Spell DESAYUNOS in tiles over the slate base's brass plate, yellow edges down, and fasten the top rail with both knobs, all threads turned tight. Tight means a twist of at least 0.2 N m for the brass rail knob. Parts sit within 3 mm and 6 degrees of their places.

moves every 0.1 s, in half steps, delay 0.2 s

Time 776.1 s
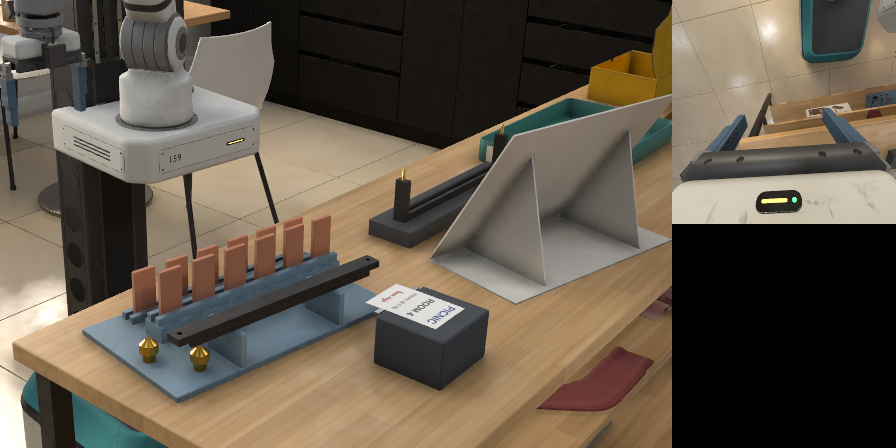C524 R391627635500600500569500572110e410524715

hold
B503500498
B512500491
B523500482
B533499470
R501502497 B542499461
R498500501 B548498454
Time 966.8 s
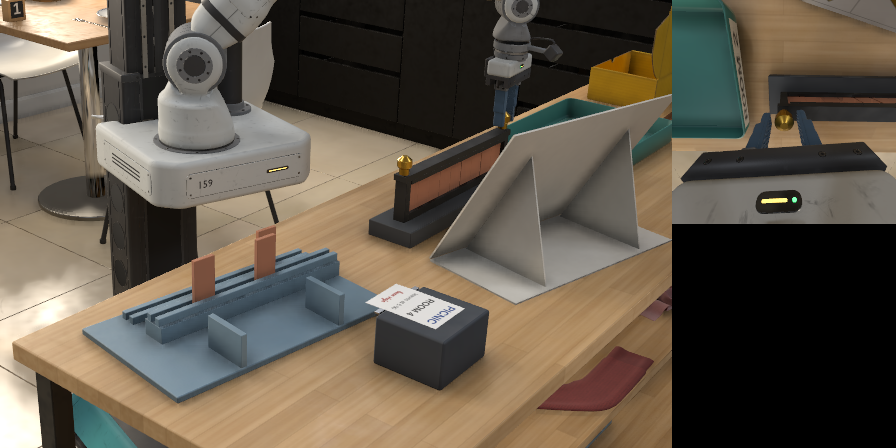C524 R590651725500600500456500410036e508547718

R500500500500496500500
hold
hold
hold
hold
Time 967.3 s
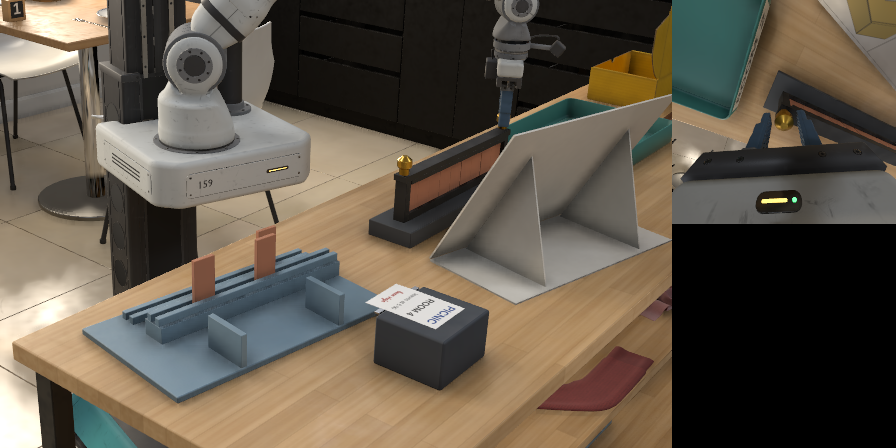C524 R590651725500600500486500401032e508546718

hold
hold
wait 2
R500500500500546500500
R500500500500592500500
R500500500500616500500
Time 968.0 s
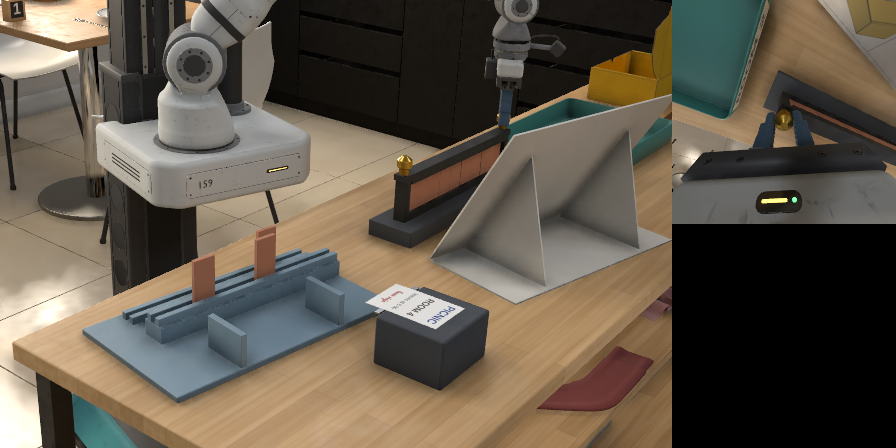C524 R590651725500600500476500403024e508546718

R500500500499618498500
R500500500499618498500
R500500500499618498500
R500500500499618498500
R500500500499618498500
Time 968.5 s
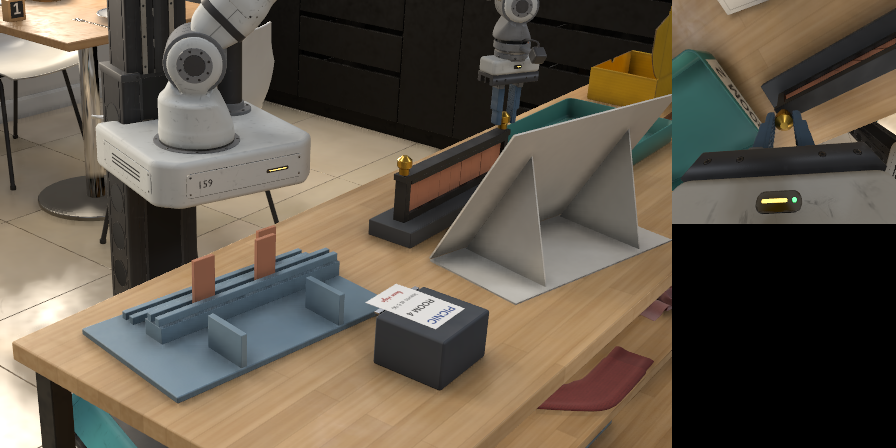C524 R590651725500600500404500471024e508547718

R500500500499618498500
R500500500499618498500
R500500500499618498500
R500500500499618498500
R500500500499618498500
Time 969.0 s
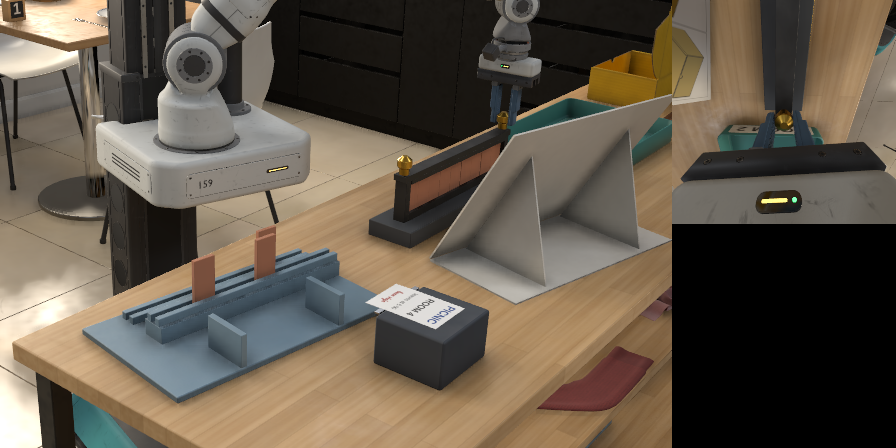C524 R590651725499600500427500568024e508547718

R500500500499618498500
R500500500499618498500
R500498500497618499500
R500498500497618499500
R500498500497618499500
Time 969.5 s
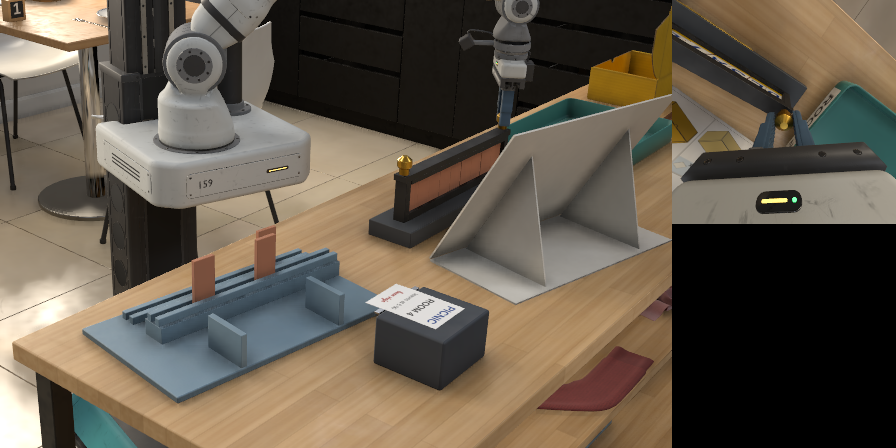C524 R590651725500600501522500598024e508546718

R500498500499618498500
R500498500499618498500
R500498500499618498500
R500498500499618498500
R500498500499618498500
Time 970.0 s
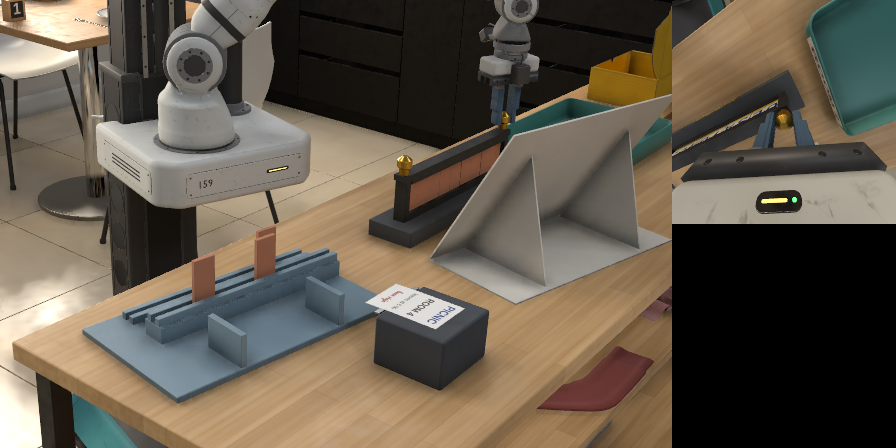C524 R590651725500600500595500530024e508546718

R500498500499618498500
R500498500499618498500
R500498500499618498500
R500498500499616498500
R500498500499610498500
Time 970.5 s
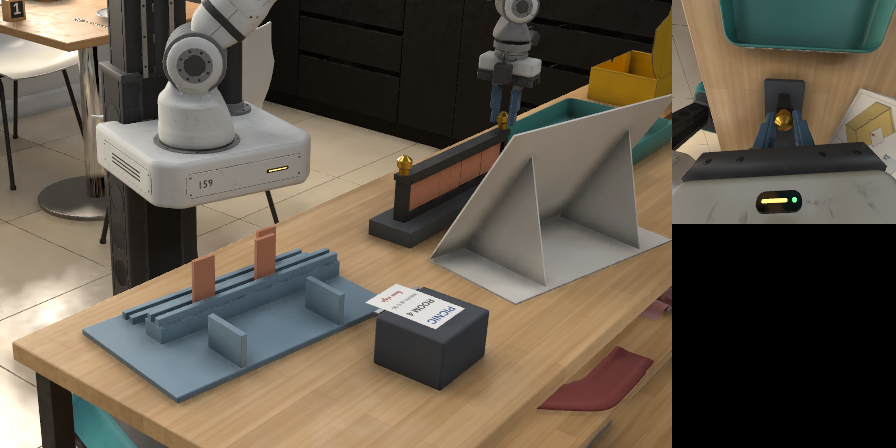C524 R590651725500600500574500433024e508547718

R500498500499572498500
R500498500499530498512
hold
hold
hold
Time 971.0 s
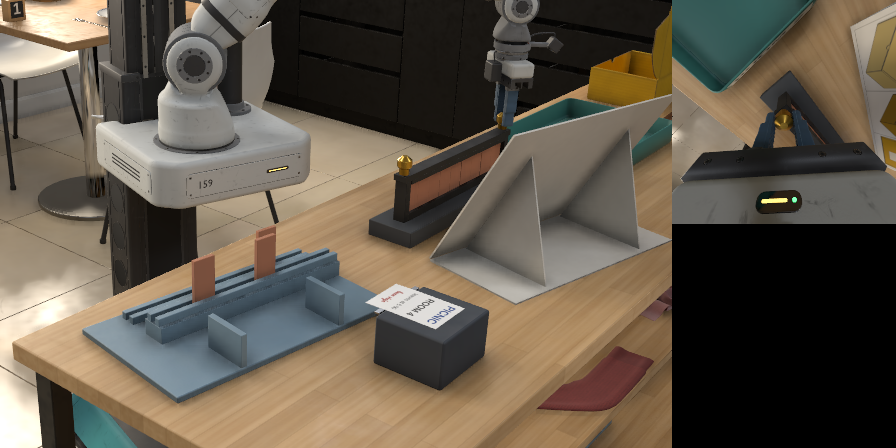C524 R590651725500600500530500405030e508546718

hold
hold
R500502500500454500500
R500502500500406500500
R500502500501384502500
R498500501501382502500
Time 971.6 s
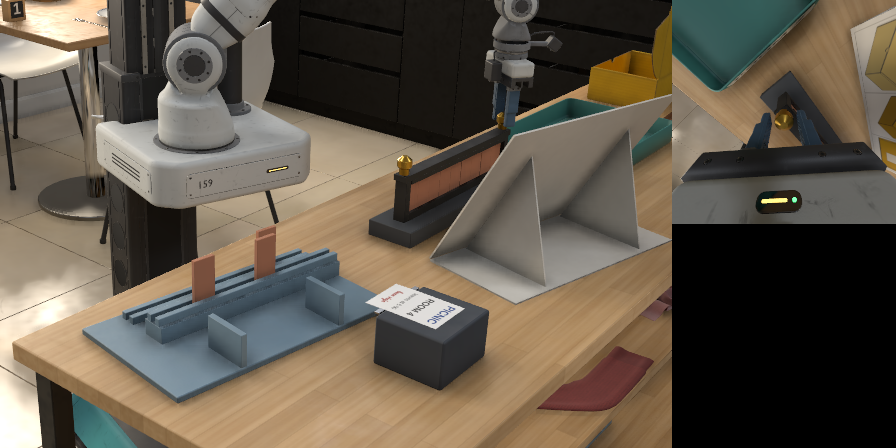C524 R590651725500600500549500413036e508546718

R499500498500382500500
R499498498500382500500
R500498500500382500500
R500500500501382502500
R500500500501382502500
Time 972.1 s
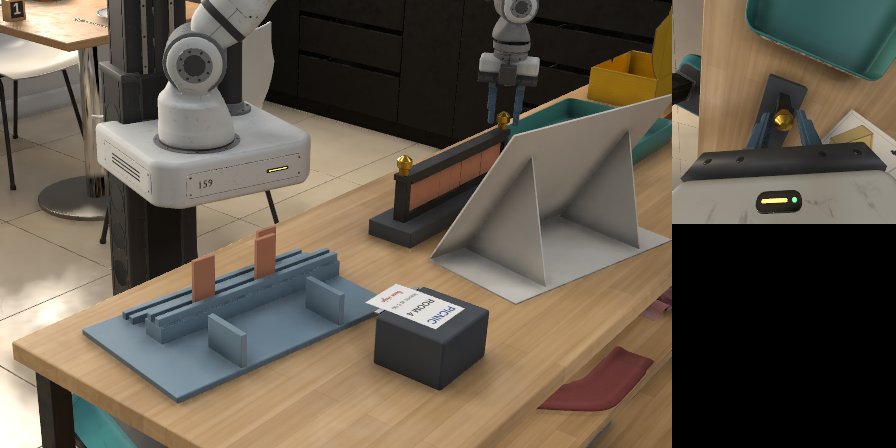C524 R590651725500600500600500498036e508546718

R500500500500382500500
R500500500500382500500
R498500501500382500500
R500500500501384502500
R500500500501384502500
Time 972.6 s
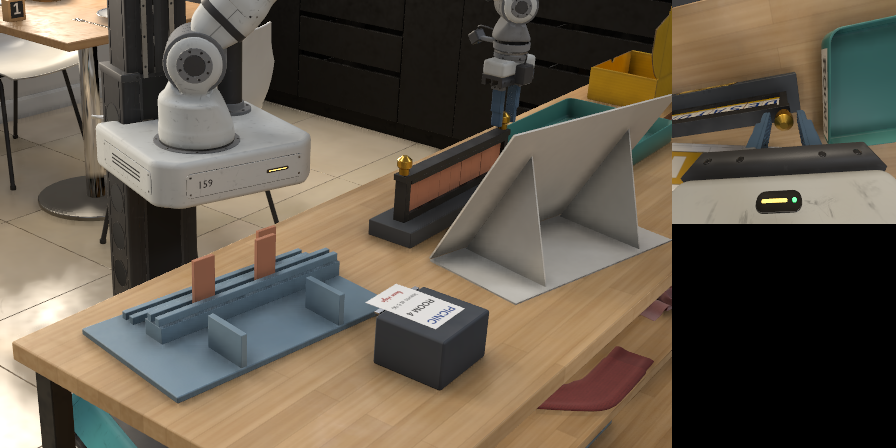C524 R590651725500600500560500580036e508546718

R500500500500382500500
R500498500500382500500
R500498500500382500500
R500500500500382500500
R500500500500382500500
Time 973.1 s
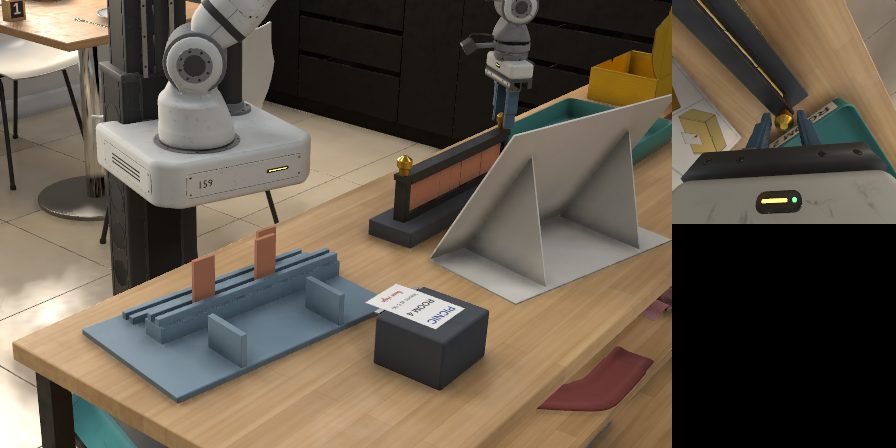C524 R590651725500600500453500588036e508546718

R500498500500382500500
R500500500498382501500
R500500500498382501500
R500500500501382502500
R500500500501382502500
